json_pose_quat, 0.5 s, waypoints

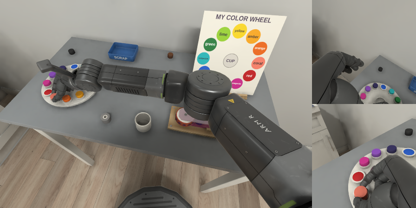R 501 327 30, -27 66 -70, 93 38 0, 9, tips 16 30 124, 16 64 125, 6 45 63, -10 42 56, -22 41 51. L 455 375 298, 45 -55 -70, -77 -64 0, 96, tips 15 12 123, 21 -106 124, 4 -106 125, -13 -107 122, -28 -104 102. Base. Camera 151 -2 456, 57 -5 -82, -7 -100 1
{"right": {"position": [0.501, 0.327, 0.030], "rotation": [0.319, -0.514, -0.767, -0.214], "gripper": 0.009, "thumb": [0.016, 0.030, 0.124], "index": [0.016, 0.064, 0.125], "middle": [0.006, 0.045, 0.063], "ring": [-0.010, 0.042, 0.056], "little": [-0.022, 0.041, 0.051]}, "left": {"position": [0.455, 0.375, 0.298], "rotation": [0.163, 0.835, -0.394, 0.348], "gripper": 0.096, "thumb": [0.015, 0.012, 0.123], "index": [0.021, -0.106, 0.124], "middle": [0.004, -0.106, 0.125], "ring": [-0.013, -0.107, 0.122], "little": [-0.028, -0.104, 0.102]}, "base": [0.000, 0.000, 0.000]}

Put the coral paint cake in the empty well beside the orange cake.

{"right": {"position": [0.500, 0.326, 0.032], "rotation": [0.318, -0.518, -0.764, -0.215], "gripper": 0.014, "thumb": [0.016, 0.027, 0.124], "index": [0.016, 0.067, 0.125], "ring": [-0.010, 0.042, 0.057], "little": [-0.021, 0.040, 0.052]}}
